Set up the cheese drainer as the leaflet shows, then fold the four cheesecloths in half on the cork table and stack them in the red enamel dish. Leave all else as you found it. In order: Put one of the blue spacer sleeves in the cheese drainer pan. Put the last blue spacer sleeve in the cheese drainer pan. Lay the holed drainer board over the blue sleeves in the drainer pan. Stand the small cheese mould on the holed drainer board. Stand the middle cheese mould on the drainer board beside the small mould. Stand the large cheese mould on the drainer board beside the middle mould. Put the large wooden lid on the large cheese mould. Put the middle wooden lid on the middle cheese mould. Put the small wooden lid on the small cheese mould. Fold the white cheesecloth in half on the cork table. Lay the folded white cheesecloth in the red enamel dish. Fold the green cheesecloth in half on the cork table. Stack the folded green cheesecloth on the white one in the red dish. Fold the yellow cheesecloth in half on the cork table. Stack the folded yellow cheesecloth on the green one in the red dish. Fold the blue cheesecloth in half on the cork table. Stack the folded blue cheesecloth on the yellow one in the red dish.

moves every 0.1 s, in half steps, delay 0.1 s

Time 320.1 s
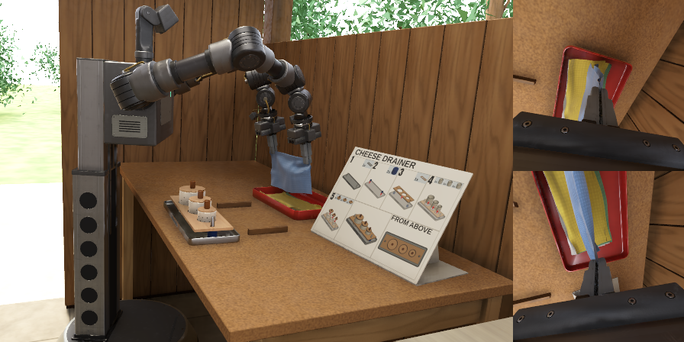C511 R546573650520597513583476550003e488483601 L518573697521597512583476551002e486480740

hold
hold
hold
hold
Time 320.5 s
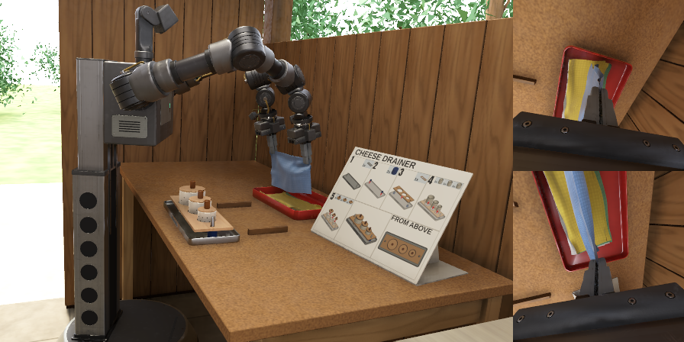C511 R546573650521597513583476550003e488483601 L518573697521597512583476551002e486480740

hold
hold
hold
hold
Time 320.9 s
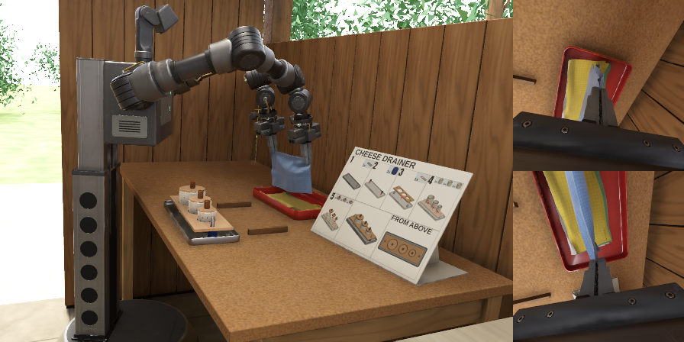C511 R546573650521597513583476550003e489483601 L518573697521597512583476551002e486480740

R506500504 L506500504
R513500506501500497500 L513500506501500497500
R521502509 L521502509
R526502511502500495500 L526502511503500497500
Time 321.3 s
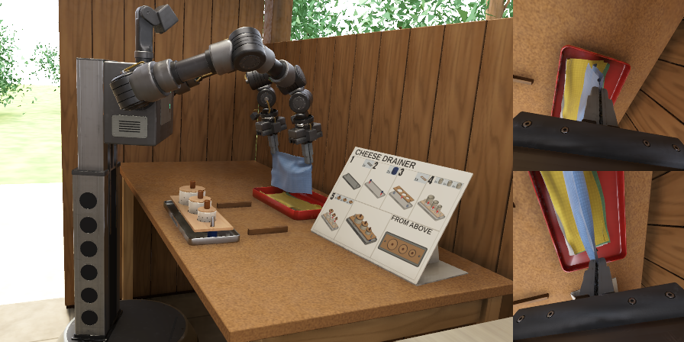C511 R547573651521597513583475550003e489483602 L520573697522597513583475551002e486480740

R531502514502502495500 L532502515503500497500
R534502515502502495500 L536500516504502494500
R536502516502500495500 L536500516504502494500
R536502516504500494500 L536502516502500495500
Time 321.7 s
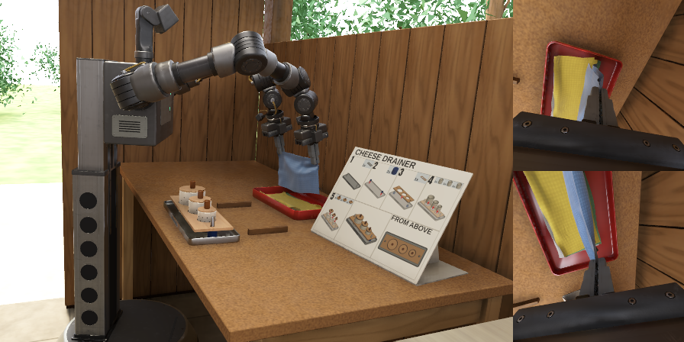C511 R554574654524596514582472549003e490486606 L526574700524596515582471549002e486481740

R536504516 L536504516502500495500
R534506517502500495500 L537506518502500495500
R534510517502500495500 L534508517502502495500
R533512517 L533512517503500497500
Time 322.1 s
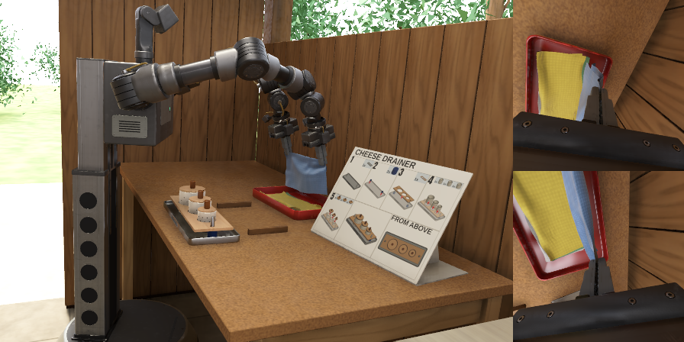C511 R561575657527595516581468549003e492490611 L534575704527595516581468549002e487483740

R527514515501500497500 L526514516503500497500
R520512514501500497500 L520512514
R516508509 L516508509
R511506506 L511506506
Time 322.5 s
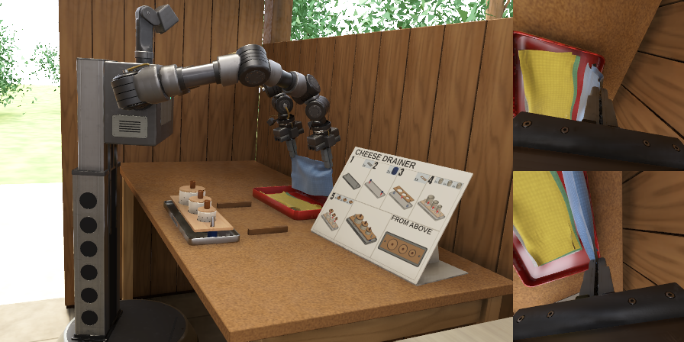C511 R566578660529594517581467549003e493494617 L539577707529594518581466548002e488486740

hold
L501502502
hold
hold
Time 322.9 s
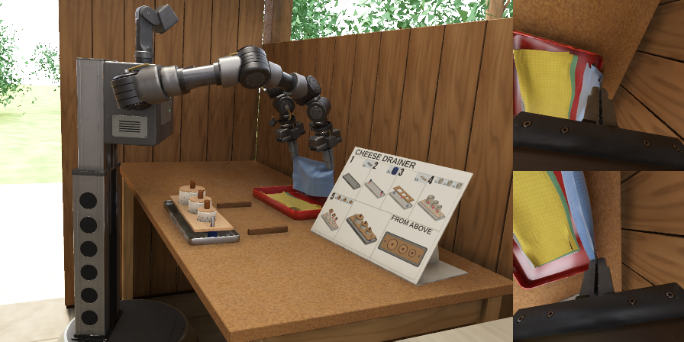C511 R568578661529594517581466548003e493496619 L540578707529594518581466548002e488487740

hold
hold
R500500500
L500498500
L499498498
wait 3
R497506499 L497506499e499496496
R495512498 L495512498
